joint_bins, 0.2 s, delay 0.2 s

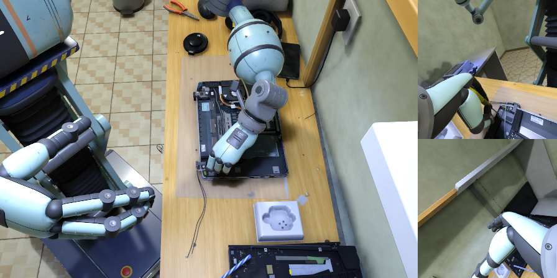R joints 63 36 -30 127 -118 72 -74, 506 -37 492, 7 94 -32, 99 -10 -8, 96, tips 15 -12 123, 21 106 124, 4 106 125, -13 107 122. L joints 47 58 -61 99 108 -64 -58, 453 221 76, -13 -11 -99, -9 99 -10, 0, tips 18 -34 106, 19 -56 108, 7 -44 67, -10 -40 59. Torso joints 488. Camera 707 -103 814, -36 41 -84, 74 67 1

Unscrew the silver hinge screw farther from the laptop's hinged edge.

128 128 128 128 128 128 128 255 128 128 128 128 128 128 128 128 128 128 128 128 123 138 126 150 94 152 179 0 128 128 128 128 128 128 128 127 126 128 128 128 128
